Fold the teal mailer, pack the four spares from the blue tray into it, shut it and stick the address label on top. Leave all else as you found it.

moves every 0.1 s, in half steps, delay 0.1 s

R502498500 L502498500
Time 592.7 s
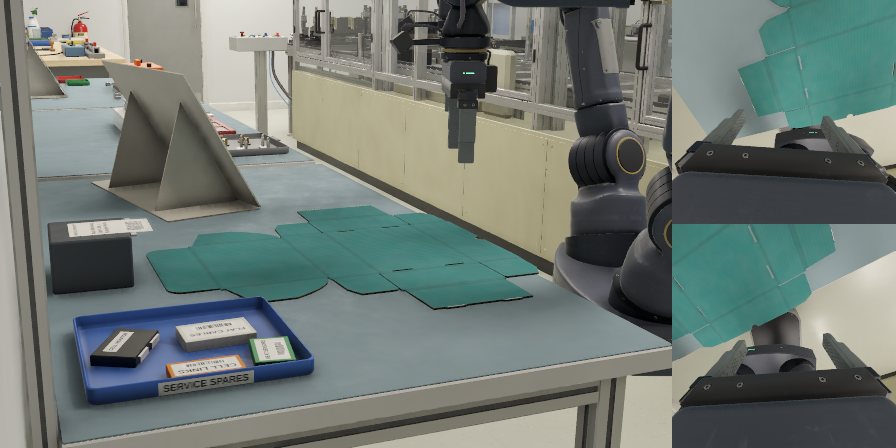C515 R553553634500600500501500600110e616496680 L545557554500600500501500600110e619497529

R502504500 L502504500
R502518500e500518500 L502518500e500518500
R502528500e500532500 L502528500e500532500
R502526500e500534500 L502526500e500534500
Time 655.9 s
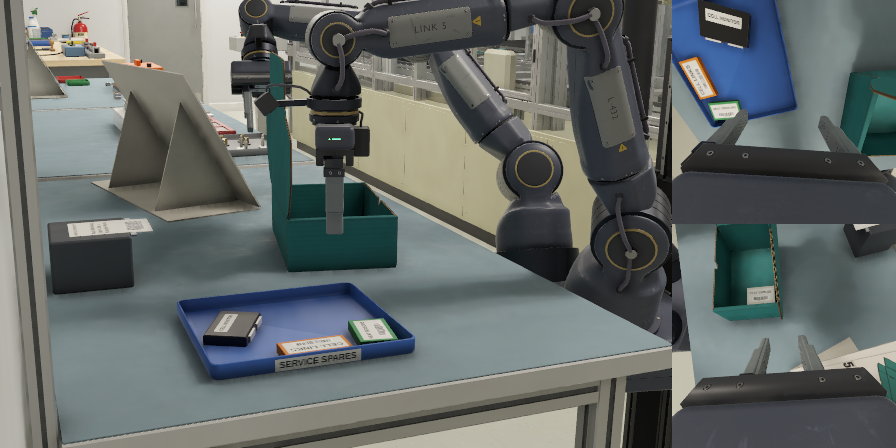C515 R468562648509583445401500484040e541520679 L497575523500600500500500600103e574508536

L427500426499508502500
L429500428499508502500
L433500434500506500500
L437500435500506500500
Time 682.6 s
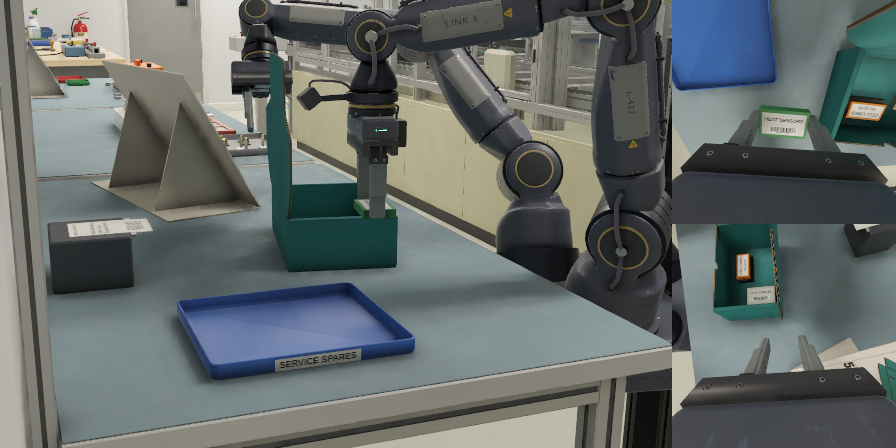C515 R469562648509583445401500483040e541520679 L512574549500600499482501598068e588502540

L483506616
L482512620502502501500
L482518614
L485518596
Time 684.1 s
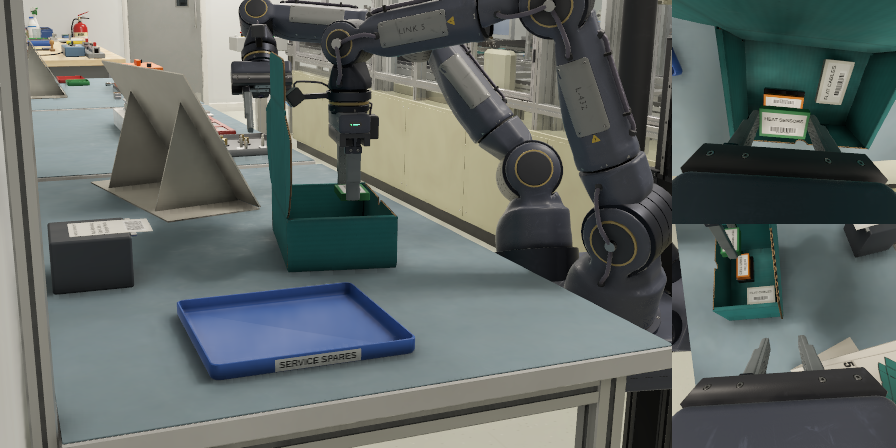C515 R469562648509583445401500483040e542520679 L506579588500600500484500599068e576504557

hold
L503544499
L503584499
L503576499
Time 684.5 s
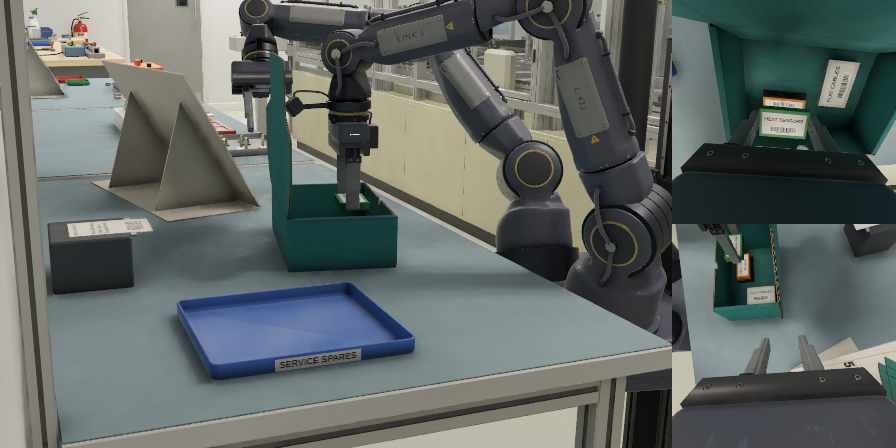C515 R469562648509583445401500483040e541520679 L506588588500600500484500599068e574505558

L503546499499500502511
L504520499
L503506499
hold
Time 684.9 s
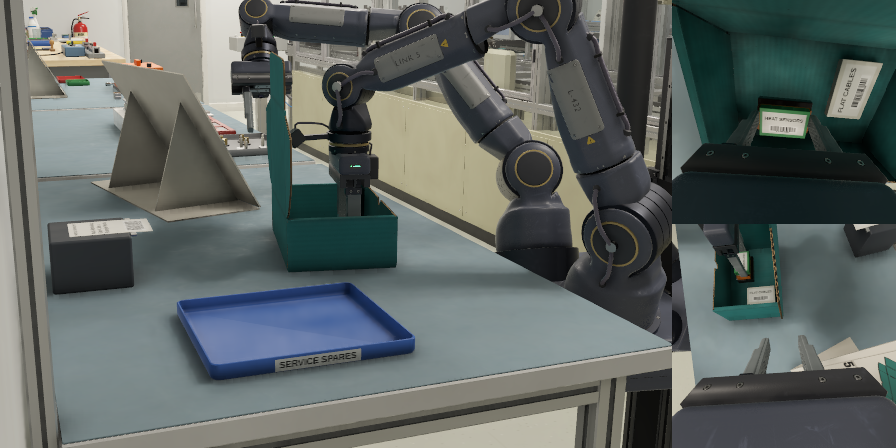C515 R469562648509583445401500483040e542519679 L506595588500600500484500599079e573506559

hold
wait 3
L503464499
L503430499
L503418499
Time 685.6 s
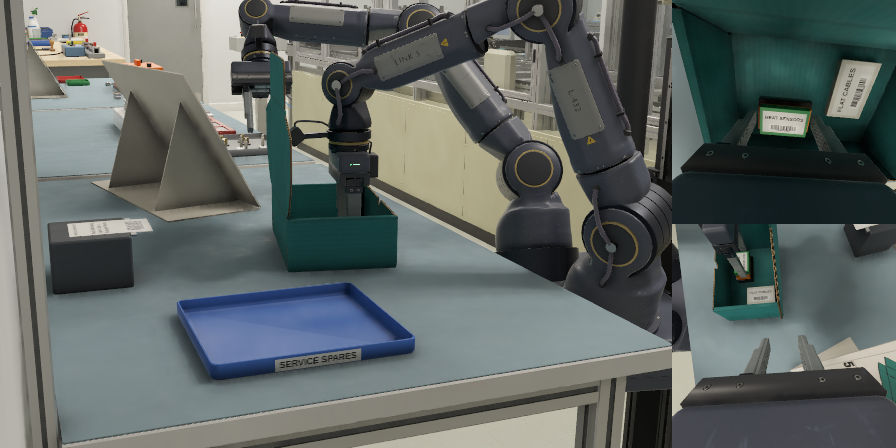C515 R468562648509583445401500483040e542519679 L506589588500600500484500599079e575505558

L502422492
L507438473
L510454449
L512478430
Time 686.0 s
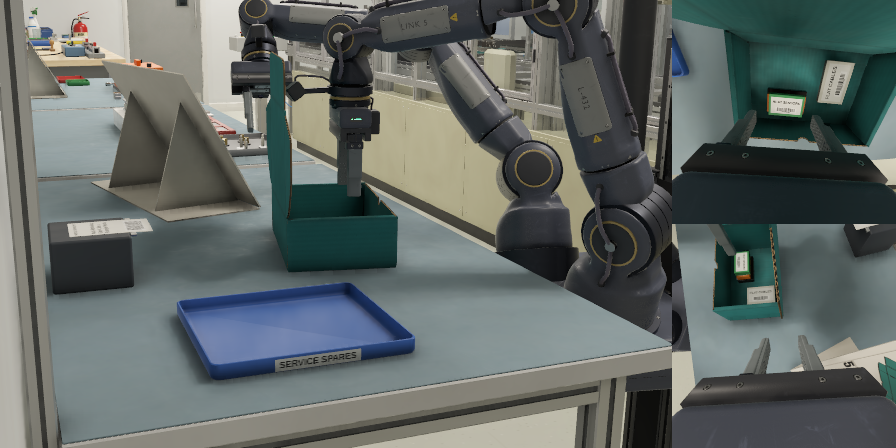C515 R469562648509583445401500483040e541520679 L507574584500600500484500599079e579503553

L515494423501504498500
L515502421501516498500
L513502420500530500460
L516502419500542500460
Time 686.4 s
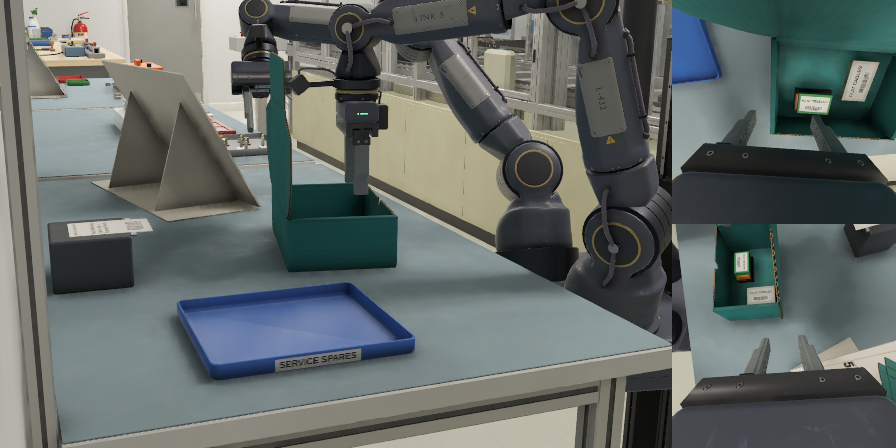C515 R469562648509583445401500483040e541520679 L509573568500600500492500600079e584502544

L515504421500550500460
L515504421500552500500
L515504421500552500460
L513504422497552501460
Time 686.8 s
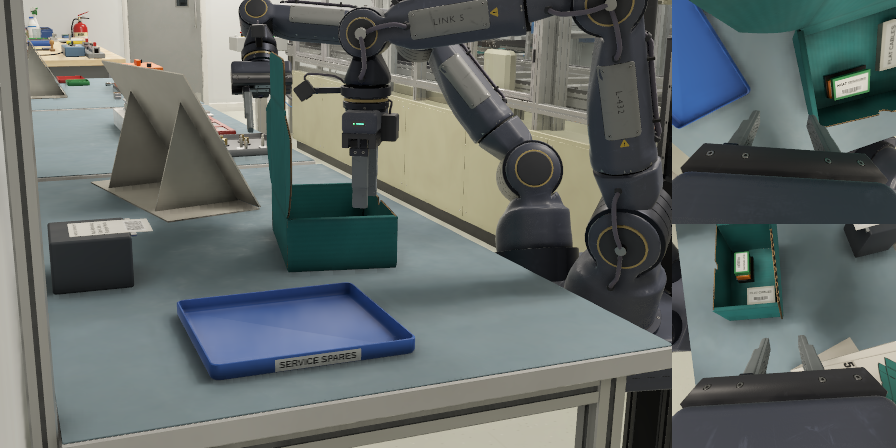C515 R469562648509583445401500483040e541520679 L512574550500600501530499595053e589502536

L512506424497552501500
L508510423500554500500
L505514422500552500500
L501518420500554500500
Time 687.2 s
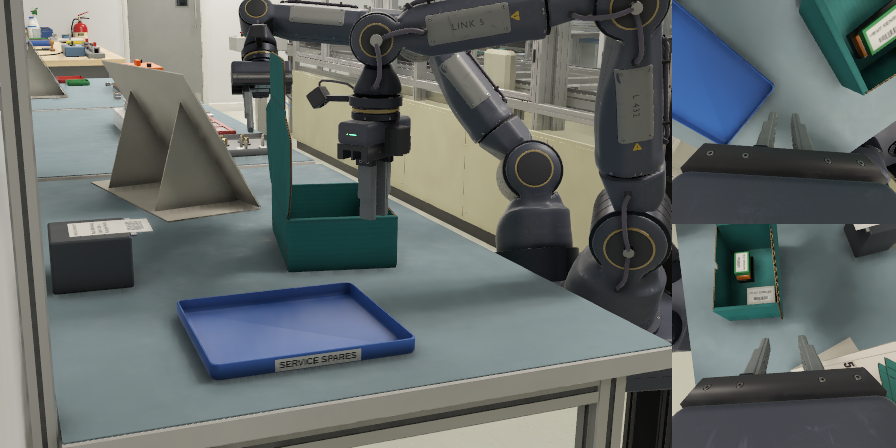C515 R469562648509583445401500483040e541520679 L514576533500600500565500576020e591503531

L501524427500552500500
L500536437500552500500
L500546449497550501500
L501546471497534501500
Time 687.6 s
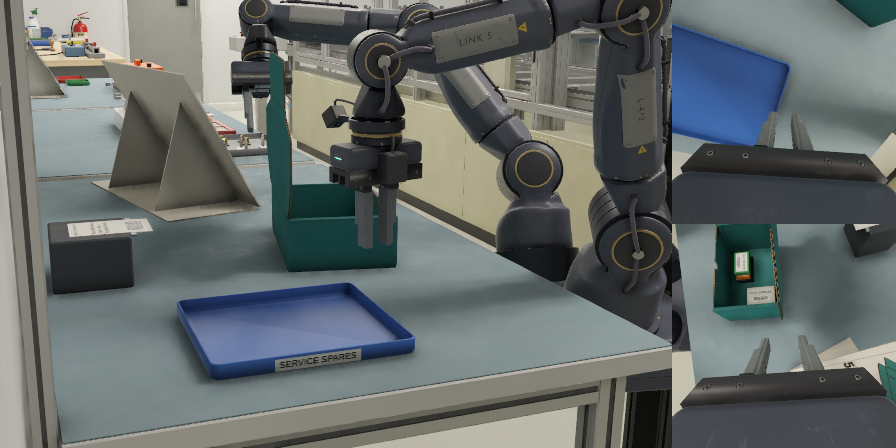C515 R469562648509583445401500484040e541520679 L513583517500600501589499545020e588505528

L501540490500514500500e484504503
L502524501500504500500
L501510503
L502502501
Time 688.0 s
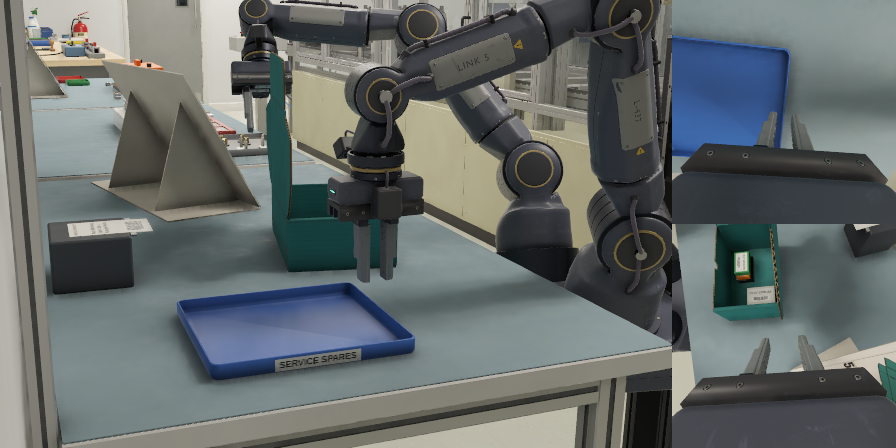C515 R469562648509583445401500484040e541520679 L513590515501600500594499534020e586505528

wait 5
L502498501
hold
hold
L502516501
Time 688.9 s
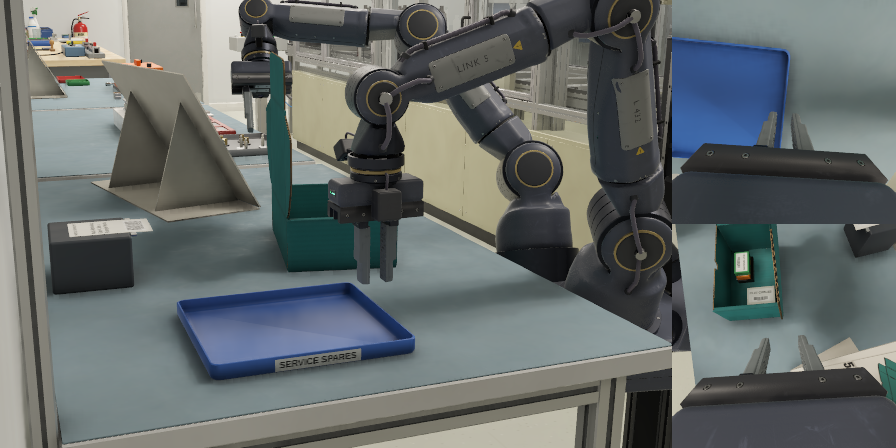C515 R469562648509583445401500483040e541520679 L513591515500600500594500534020e586505528

L504534501
L504542499
L503538499499502502480
L502526501
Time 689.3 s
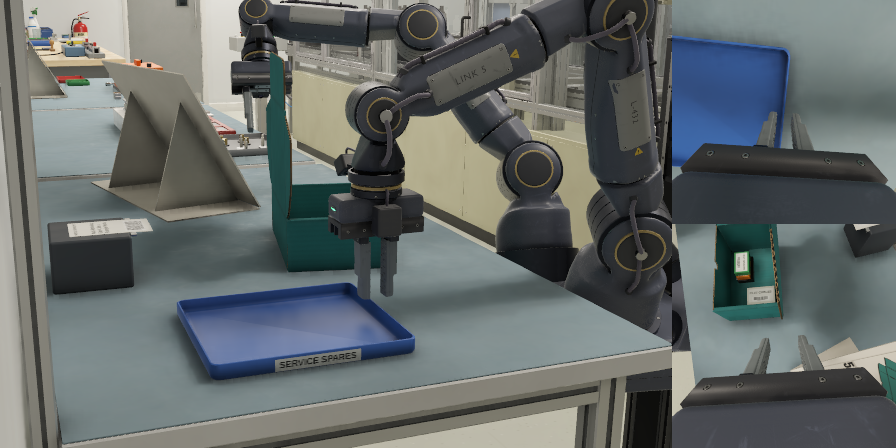C515 R469562648509583445401500483040e541520679 L514599515500600500594500534020e583506528

L502512501500500500500
L502504501
hold
hold
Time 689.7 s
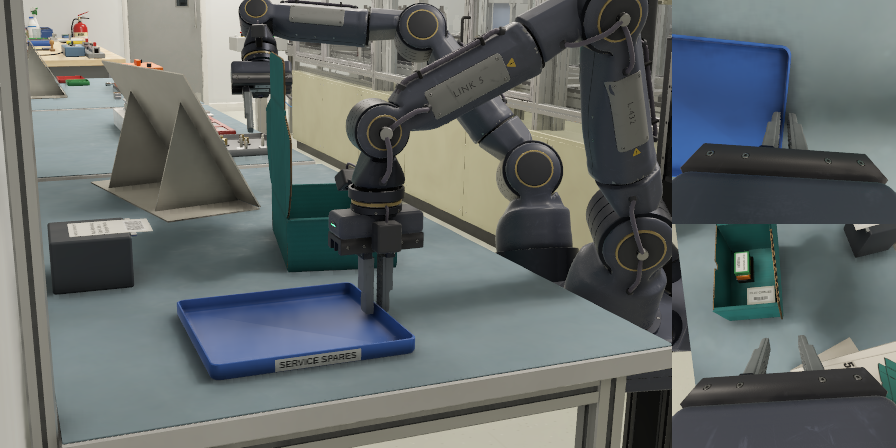C515 R469562648509583445401500483040e541520679 L514601515500600500594500534003e582506528

hold
hold
L491498495
L479498487
L457500476
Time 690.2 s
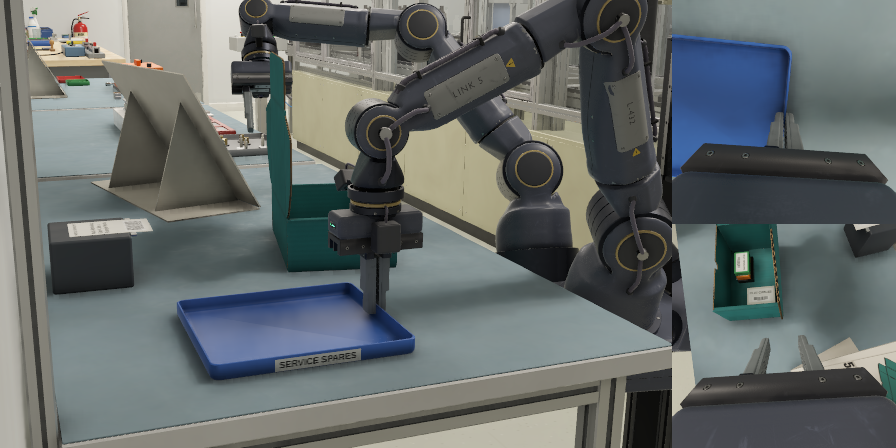C515 R469562648509583445401500483040e542520679 L512601514500600500594500534003e580507528

L439498468
L434498464
L434500464
L432498463
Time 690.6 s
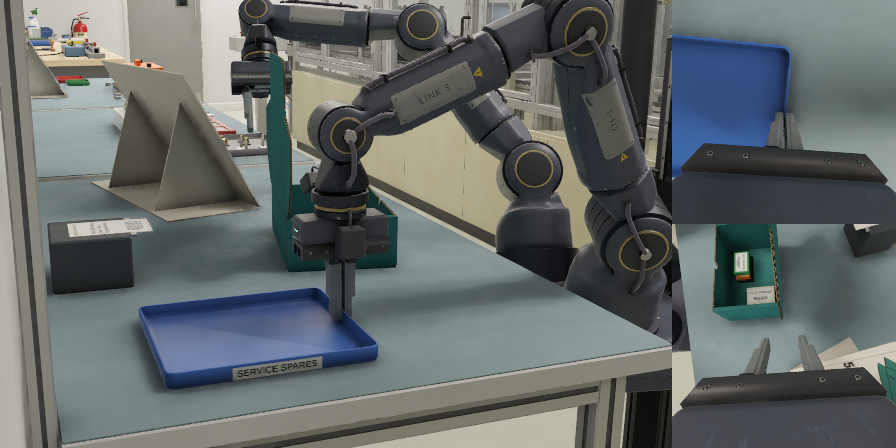C515 R468562648509583445401500484040e542520679 L499601507501600500594499534003e567514527

L433498466
L450500473
L471498484499500502518
L490498492
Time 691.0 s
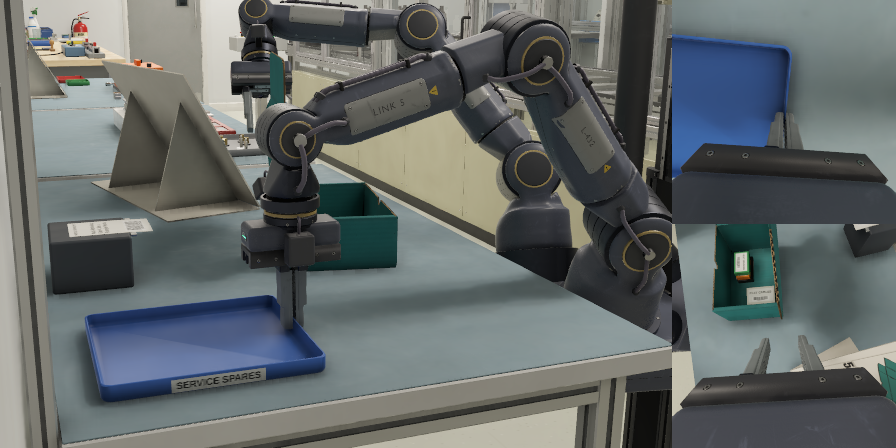C515 R468562648509583445401500484040e542520679 L486601501501600500594499534003e557521525

hold
hold
hold
hold
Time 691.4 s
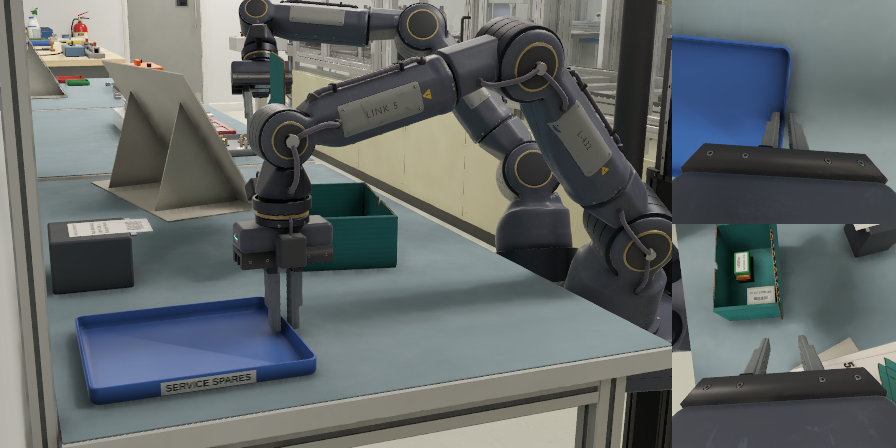C515 R469562648509583445401500483040e542520679 L485601500500600500594500534021e557521525

L500494500
L500470500
L502448501
L502458501
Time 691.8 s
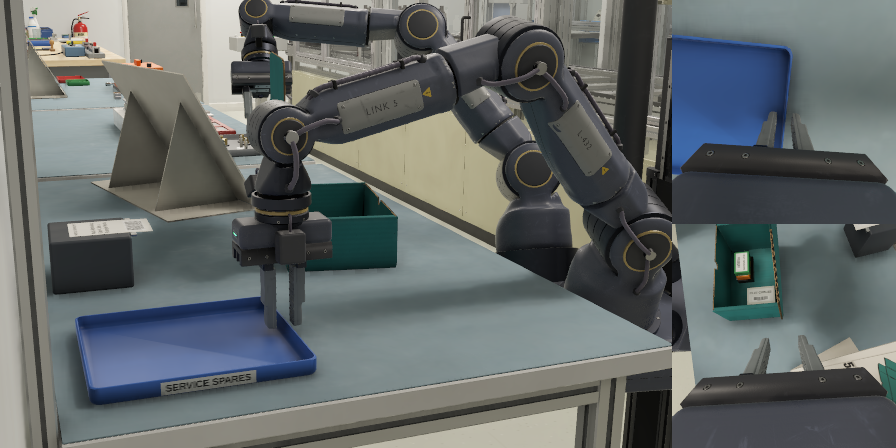C515 R469562648509583445401500483040e542520679 L485596500500600500594500534021e558520525

L502482501
hold
hold
hold
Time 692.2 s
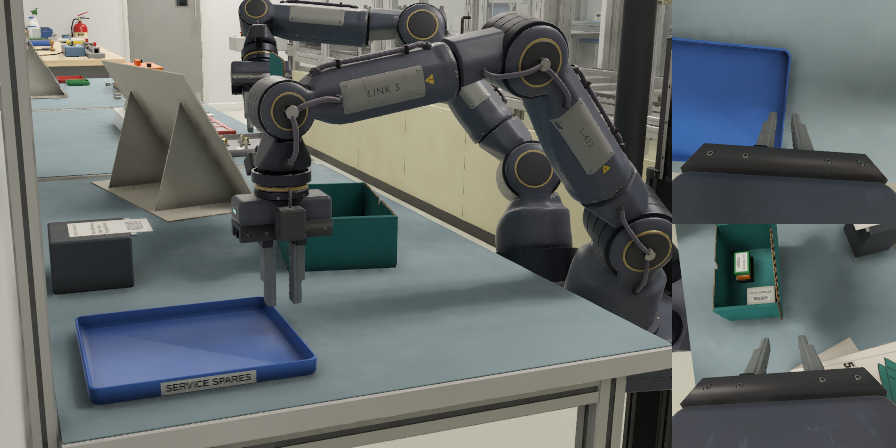C515 R469562648509583445401500483040e542520679 L485593500500600500594500534021e559520525

L506480500500494500500
L510462501500488500500
L511456504500474500500
L511458504500458500500
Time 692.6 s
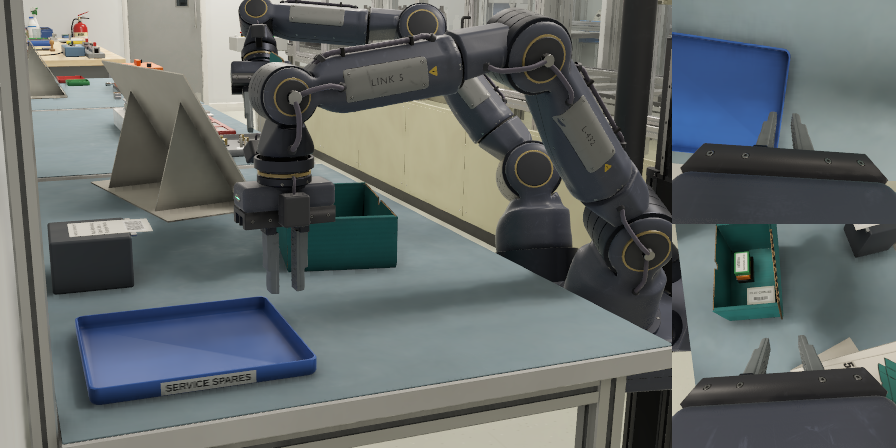C515 R469562648509583445401500483040e542520679 L487586501500600500590500544021e560518526

L513460506500450500500
L515460511500450500500
L519464519500450500500e512484523
L521470526500450500500e515482526
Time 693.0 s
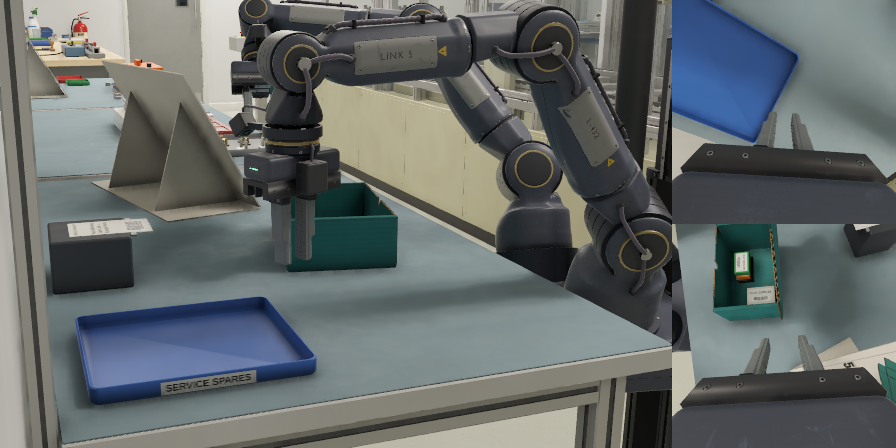C515 R469562648509583445401500483040e542520679 L489578503500600500567500574021e563515530

L519476532500452500500e517482520
L521480532500450500500
L521482532500450500500
L522484535500452500500
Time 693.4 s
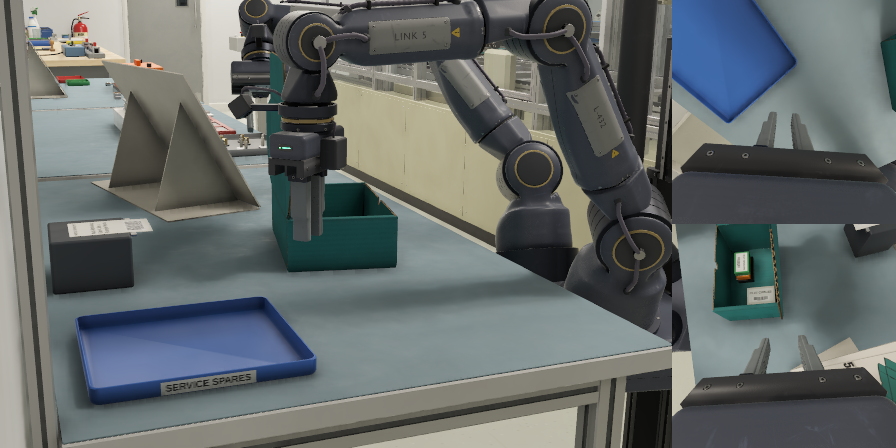C515 R469562648509583445401500483040e542520679 L494574510500600500534500594021e569510534

L522484535500452500500
L522482535500450500500
L523482533503448499500
L521482532503454499520
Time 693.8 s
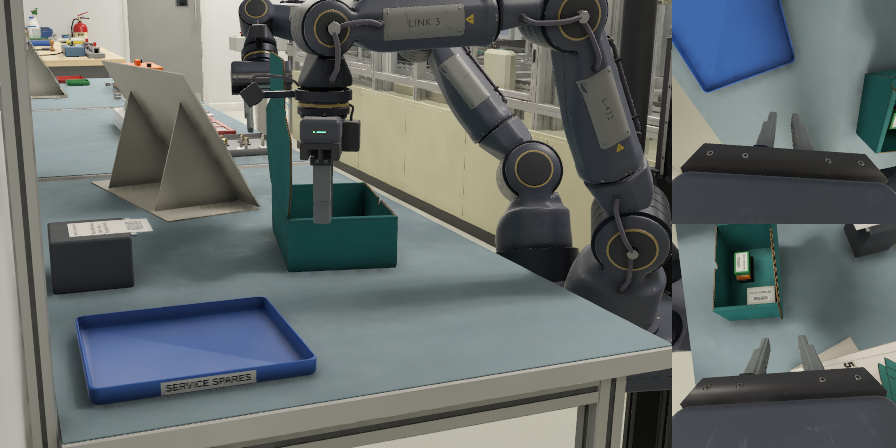C515 R469562648509583445401500483040e542520679 L498570518500600500496500600021e574507538

L513480525500472500500
L505478518
L499476515501506503500
L498476514504518506500
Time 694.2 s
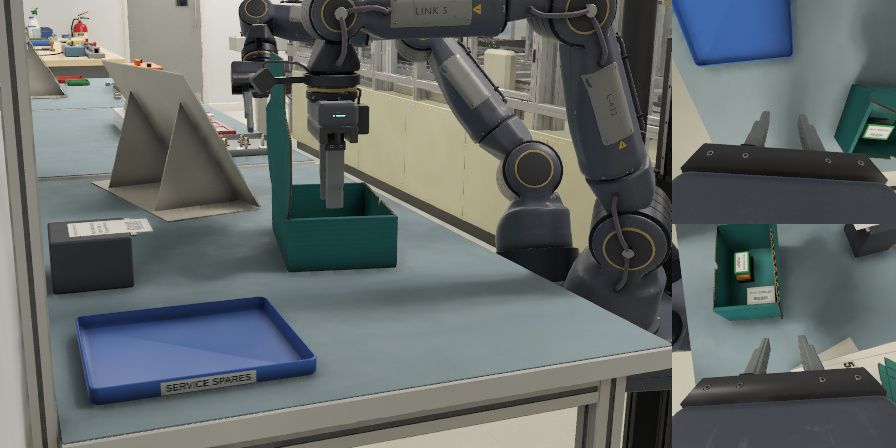C515 R469562648509583445401500483040e541520679 L499565523499600500486500599041e577506539

L498476514509532511500
L499476516512542514500
L498476518511546516500
L496476518511548516500
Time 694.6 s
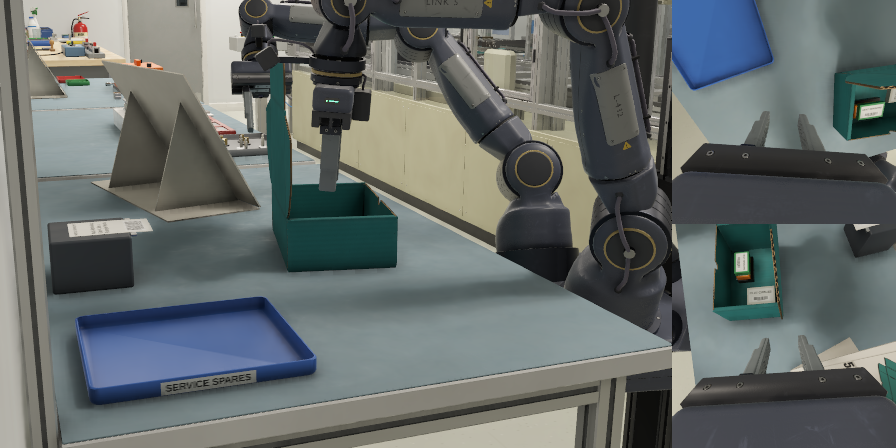C515 R469562648509583445401500483040e542520679 L498560526491599509515492599041e581505536

L494480519511548516500
L493482521513548517500
L490486524513548517500
L488488523513548519500
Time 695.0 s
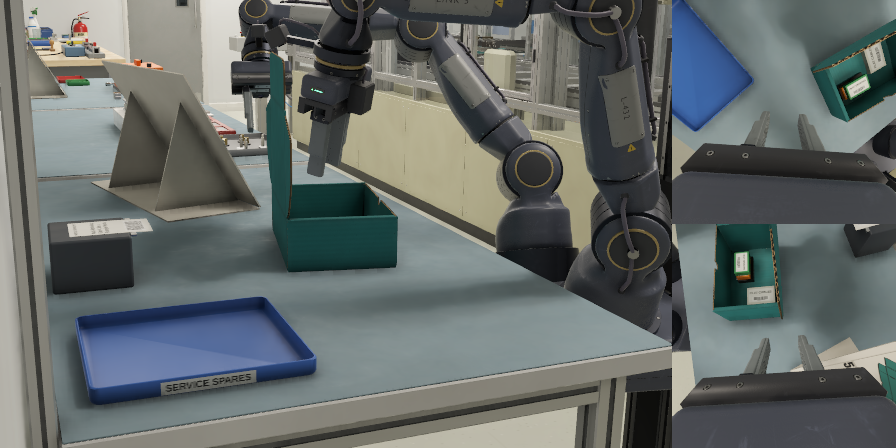C515 R469562648509583445401500483040e541520679 L496557531484596524551488585041e582505533

L486494523511546516500
L486498523511548516500
L486504523513548517500
R503498499 L486506523513548517500
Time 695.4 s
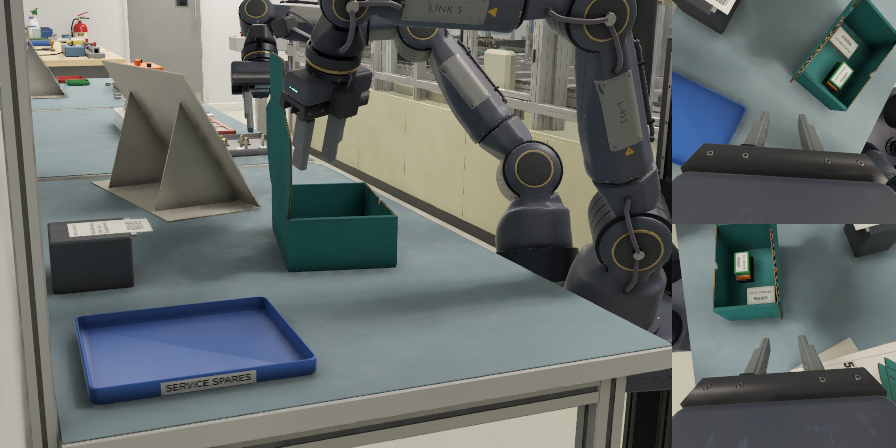C515 R469562648509583445401500484040e541520679 L492557537484590540582490556041e579507530

R505496491 L485506520513548517500
R507492485 L485508520513546519500e466516495
R508490482 L485508520511544516500e463518496
R509490484 L487506521510540514500
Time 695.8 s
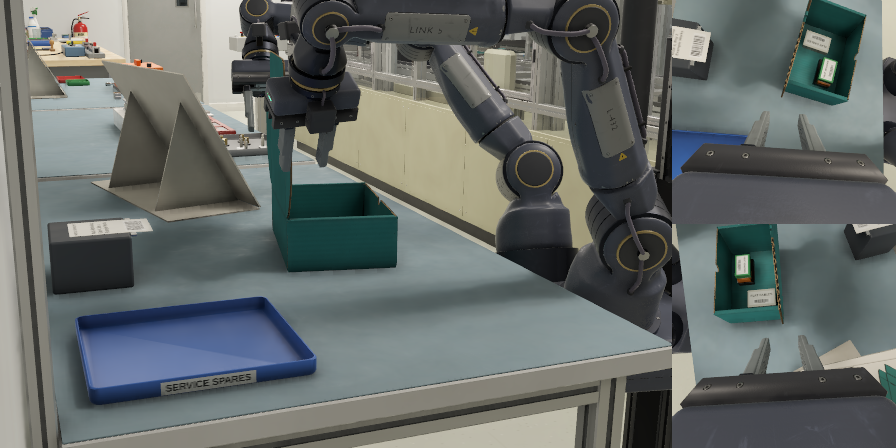C515 R469561645509583445401500483040e542519678 L489558541488585552596497527041e572510528

R509490484 L489508515508526509500
R507492484 L492506510
R506494489 L498502508499500502500
hold
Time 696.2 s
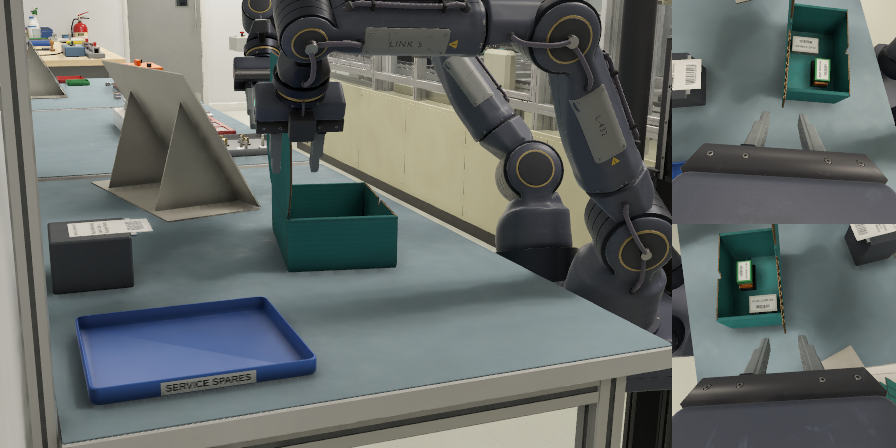C515 R471560642509583445401500483040e543517678 L487560543491583555599500516041e569512528

hold
hold
R505500478500500500486 L499498523500500500485
R510500457500500500476 L495498547500500500475
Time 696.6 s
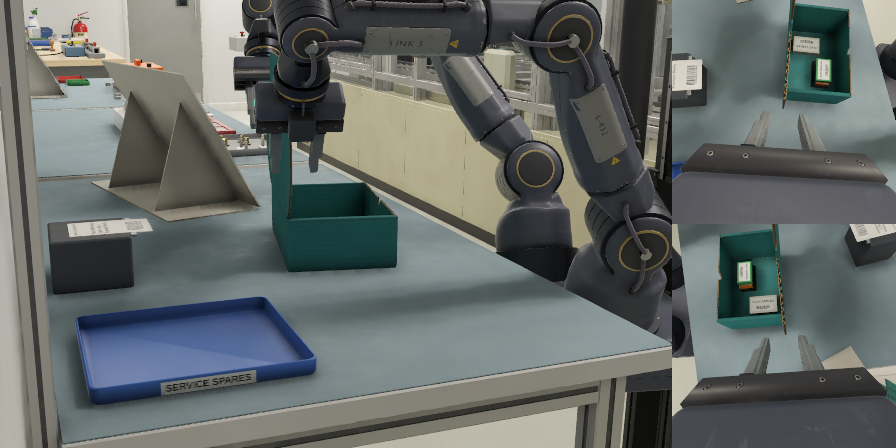C515 R471560641509583445401500483040e544517677 L486560545491583555599500516041e569512528

R511498453 L496498551
R509498461500500500462 L496498539500500500465
R506498477 L499500521
hold
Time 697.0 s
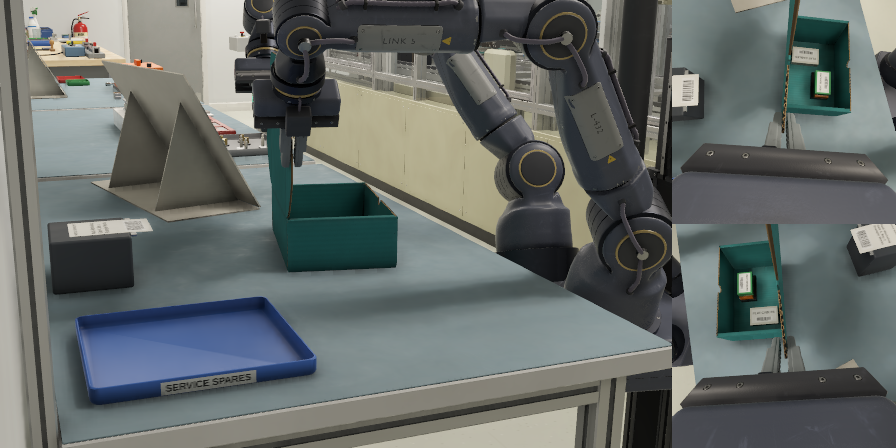C515 R472560633509583445401500483003e544516675 L485560553491583555599500516003e569511531

hold
R505498497500504500500 L503498505500498500500
R511498497500520500500 L509498505500482500500
R518498497500540500500 L516498507500460500500
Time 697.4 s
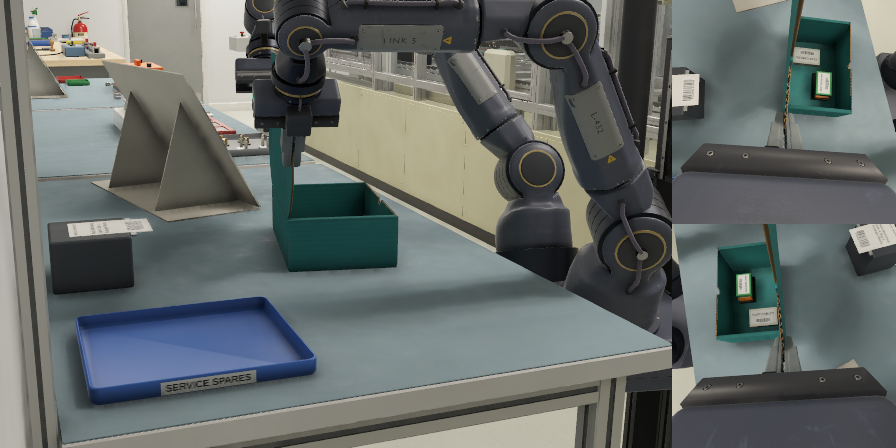C515 R473560633506583444400500490002e547514676 L486559553488583554598500522002e571510531

R527498494500560500500 L525498514500440500500
R532498492500574500500 L528500518500426500500
R532498487500580500500 L526500523500420500500
R531498483500580500500 L524500525500418500500
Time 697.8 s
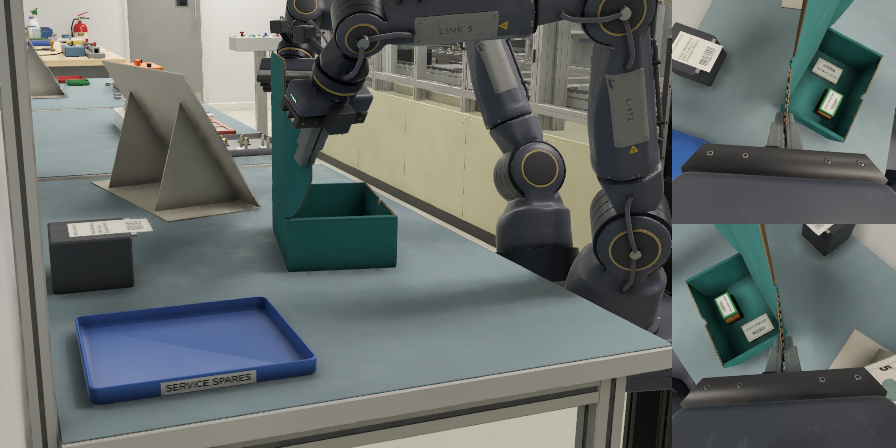C515 R479560631472583451413500549002e569505678 L491559557458583537567500574002e591503531

R528498480501578498500 L519500527500422500500
R524498478501572498500 L515500526500428500500
R518500476501568498500 L510500526501432498500
R516500476500568500500 L506500525500432500500e500492532
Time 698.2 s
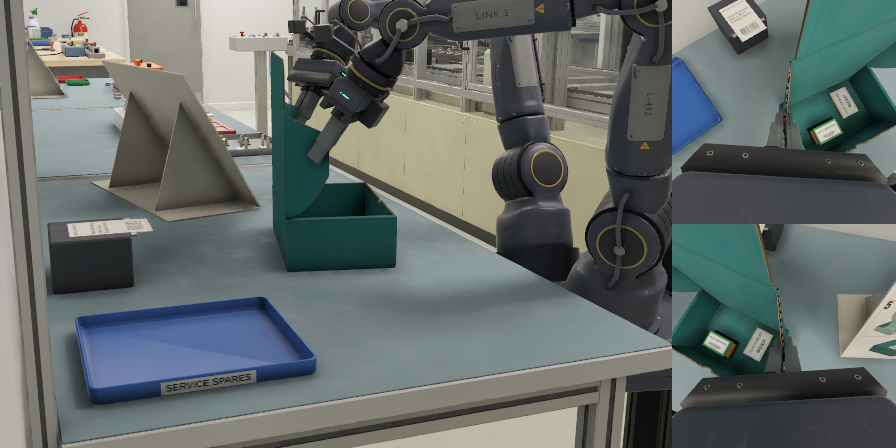C515 R483560627450583474453500588002e581503680 L494559563445583509517500599002e601501533

R514500475500564500500 L506500525500434500500
R516504476498562499500 L508504526502436501500
R522508478496560499500 L513508525504440501500
R532518487492542498500 L525518519506458500500
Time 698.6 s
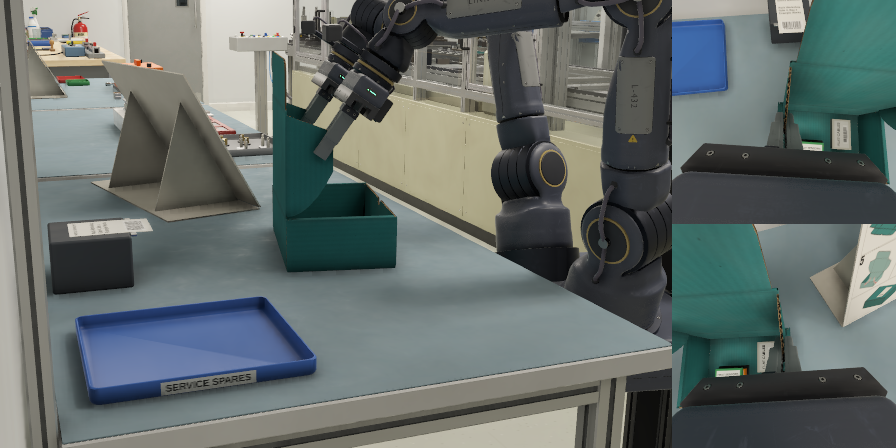C515 R486560622441581497497501600002e579502676 L496560568443581484472499596002e598499543

R542530495490524497500 L536530514510476501500
R546542500487510496500 L544542512513490500500
R546548502485500493500 L544548508513498500500
R541556505488494492500 L541554505513504500500
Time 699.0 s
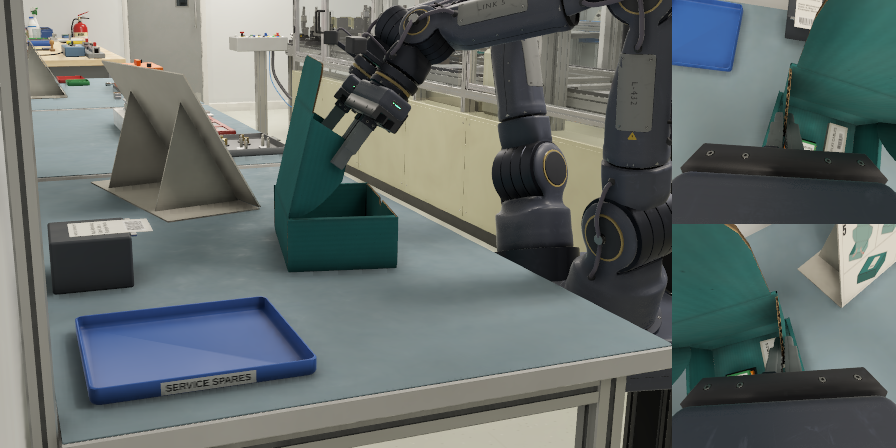C515 R494566622438579496502506600003e583503679 L503566571440578484466493594002e602499541

R534558505489492494500 L535556503511508497500
R527560507493488496500 L529558501508510496500
R519558506496486494519 L521556499504512495500
R511542504496490492500 L513540498502508492500
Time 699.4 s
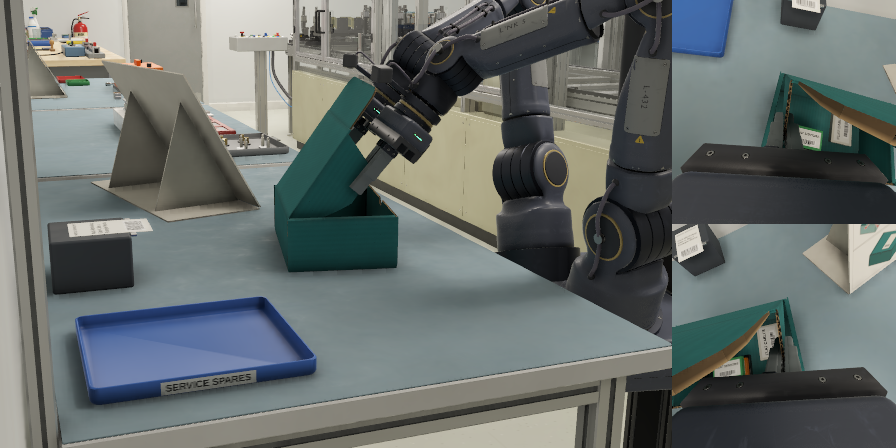C515 R500575624436576490494509599003e587503683 L509576571436576491474490596003e605500536

hold
hold
R501504498
hold
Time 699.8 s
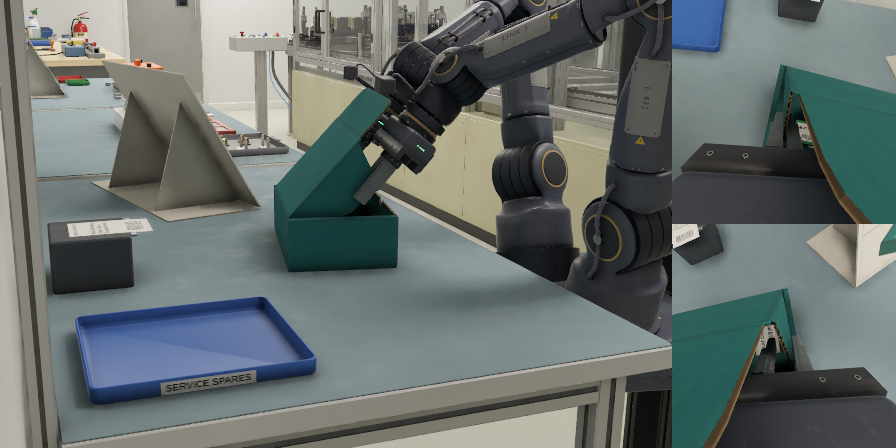C515 R500578624439578488493510599022e587503682 L509577571437577492475490596002e605500536

R508500502499500497508
R541496511
R572496525497502497540
R555508550473510485540
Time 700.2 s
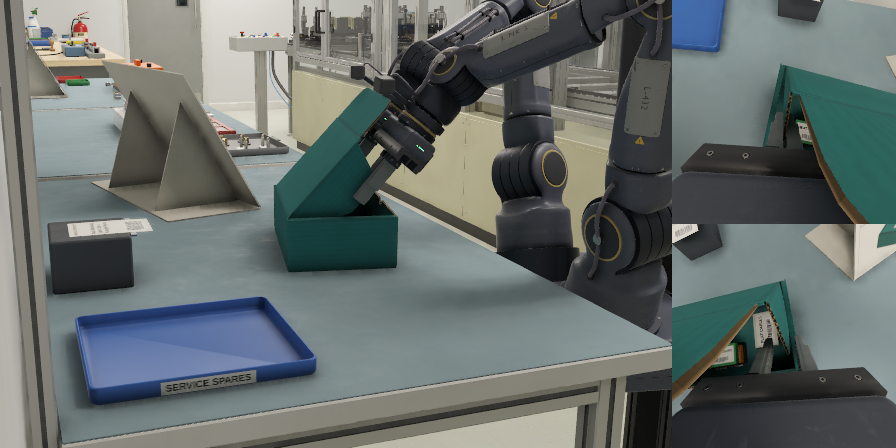C515 R510578628441580486495514599052e594505688 L509577571437577492475490596002e605500536

R522518568450520471540e564526544
R505520575440524464540e545524536
R500516570437524462530e525520527
R492504558438526463500e501510517
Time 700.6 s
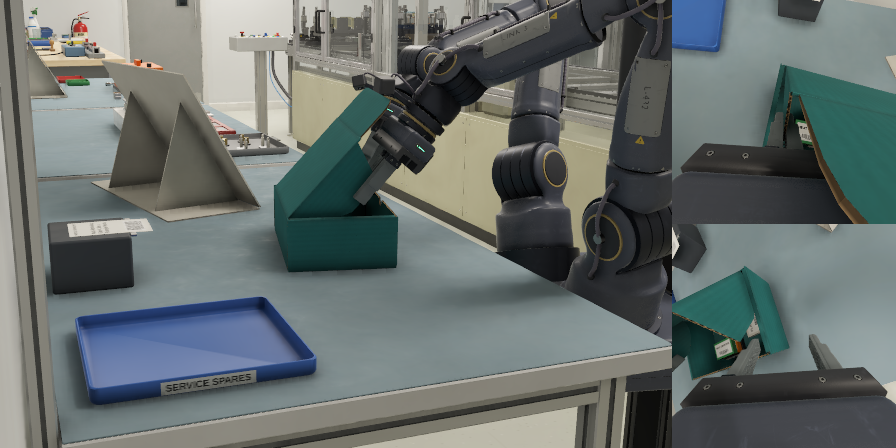C515 R511582642456581461518550585075e605511696 L509577571437577492475490596002e605500536

R479490544440526464500
R465474516438526463500
R458460486438526463500
R462450456437526462500
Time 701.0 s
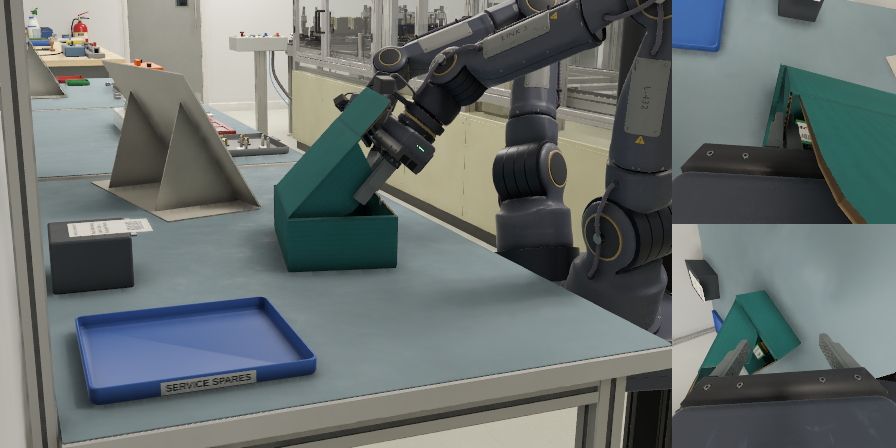C515 R504575645468564430553573542100e596507692 L509577571437577492475490596002e605500536

R474450431442524466500
R489456417454520474500
R501466412468514481492
R500490430486506491500
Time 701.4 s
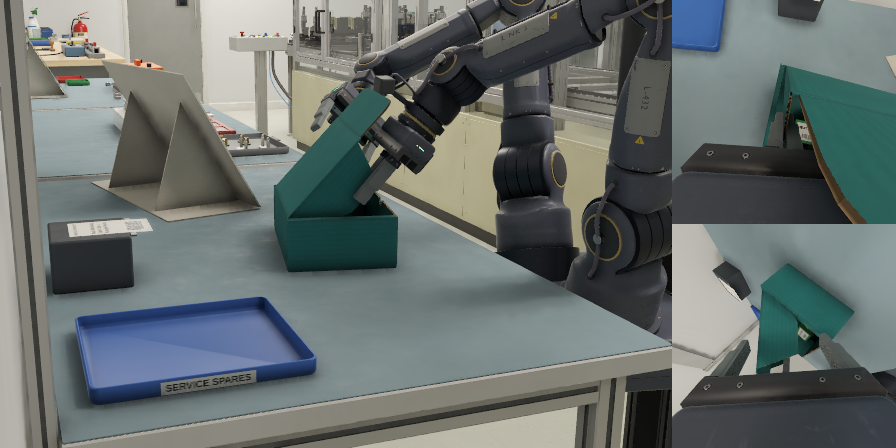C515 R501567630468547418569571513100e589504685 L509577571437577492475490596002e605500536

R493510449495502496470
R492512472
R495508488499500502466 L501508496502500494520
R499502496
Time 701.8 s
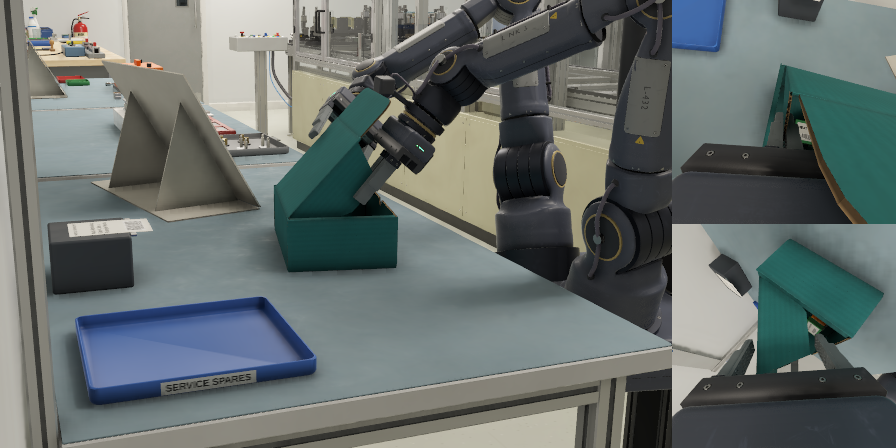C515 R500569622467545417570571511074e585503680 L509577571437577492475490596002e605500536

hold
hold
hold
R503502499503500499494
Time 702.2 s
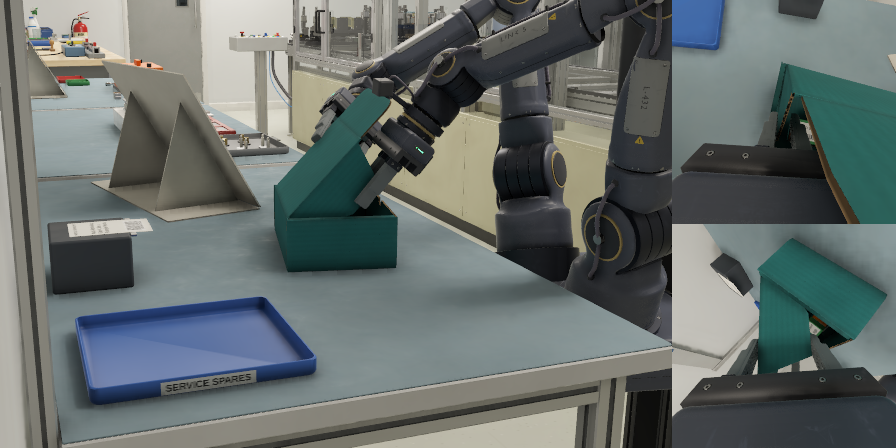C515 R500569622467545417570571511070e585503680 L509578571439579492475490596022e605500536

L510500501500500500508
L546498502
L577492498498504499532
L561482461489518496500
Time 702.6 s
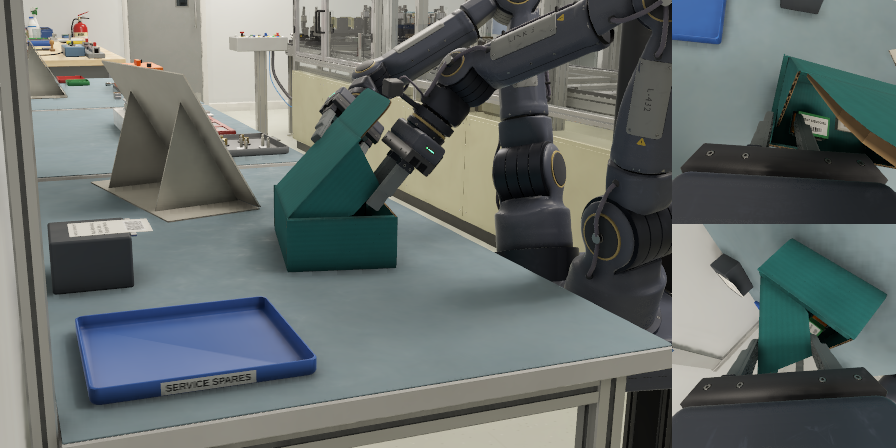C515 R499569622467545417570571511070e586503680 L518577571439579492476490597044e610502529

L530474421479532493500
L512468405473538491500e548542419
L507458408471542493500
L495438431473542493500
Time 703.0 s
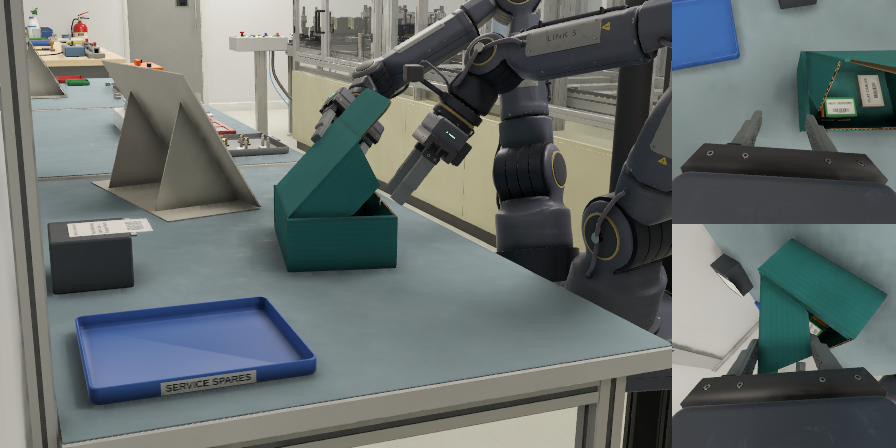C515 R499569622467545417570571511070e586503681 L522570553441580495503509600062e620511512

L479416453473540493500
L466402481471540493500
L461400504471540493500
L462406527470540494500
